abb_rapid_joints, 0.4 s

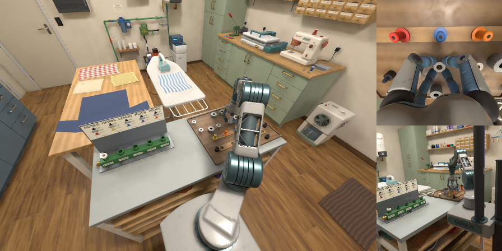R joints 54 -19 40 80 0 59 -81, 535 -402 41, 0 0 -100, 70 72 0, 24, tips 0 -21 158, 22 0 158, 0 22 158, -23 0 158. Torso joints 590. Base. Head -23 46. Camera 14 131 704, 64 -27 -72, -39 -92 0
MoveAbsJ [54.3,-19.0,40.5,80.1,-0.1,59.2,-81.0], vmax, fine, tool0;
g_MoveTo 24.2;
Set_thumb [0.0,-21.1,158.4];
Set_index [22.2,0.0,157.8];
Set_middle [0.0,22.1,158.3];
Set_ring [-22.5,0.0,157.6];
Set_torso [590.1];
Set_base [0.0,0.0,0.0];
Set_head [-22.9,45.8];

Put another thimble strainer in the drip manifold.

g_MoveTo 7.6;
Set_thumb [0.0,-11.8,154.8];
Set_index [11.0,0.0,153.3];
Set_middle [0.0,9.4,153.3];
Set_ring [-12.0,0.0,153.6];
